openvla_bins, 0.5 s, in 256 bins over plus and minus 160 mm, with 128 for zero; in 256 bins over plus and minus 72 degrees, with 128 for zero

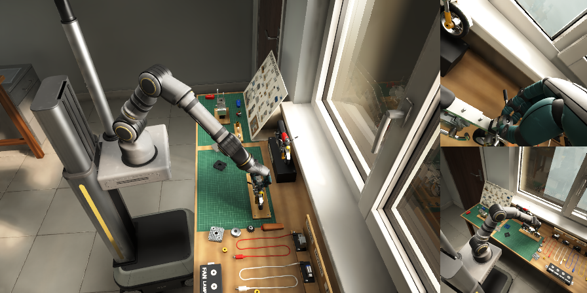R 145 134 1106, 4 73 69, 98 12 -18, 9, tips 11 28 104, 20 50 105, 5 50 104. Base. Camera 998, -5 -73 -68

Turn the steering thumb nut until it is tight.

128 128 128 131 176 173 0 128 128 128 128 128 128 128 128 128 128 128 128
